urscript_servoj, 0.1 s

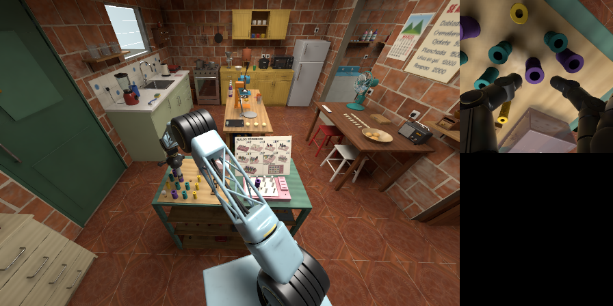R joints -25 54 -1 77 -1 44 12, 820 334 959, 9 1 -100, 97 22 9, 44, tips 0 -35 176, 30 125 157, 0 33 178, -30 123 159. Torso joints 605. Base. Head -15 41. Camera 22 181 1765, 73 -20 -65, -27 -96 0
servoj([-0.4312, 0.9443, -0.0170, 1.3372, -0.0108, 0.7763, 0.2047])
rq_move(181)
set_thumb([0.000, -0.035, 0.176])
set_index([0.030, 0.125, 0.157])
set_middle([0.000, 0.033, 0.178])
set_ring([-0.030, 0.123, 0.159])
set_torso([0.605])
set_base([0.000, 0.000, 0.0000])
set_head([-0.2686, 0.7086])

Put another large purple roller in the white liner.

servoj([-0.4303, 0.9452, -0.0164, 1.3412, -0.0105, 0.7690, 0.2039])
set_thumb([0.000, -0.036, 0.176])
set_index([0.030, 0.124, 0.157])
set_ring([-0.030, 0.125, 0.156])
